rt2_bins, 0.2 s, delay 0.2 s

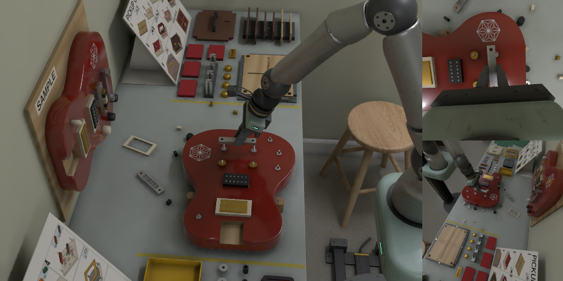R 508 -176 113, 41 1 -91, 3 -100 0, 17. Base. Camera 458 931 1207, 8 -70 -70, -100 -10 -2

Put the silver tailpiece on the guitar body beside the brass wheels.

0 128 128 128 128 128 128 255 128 128 128
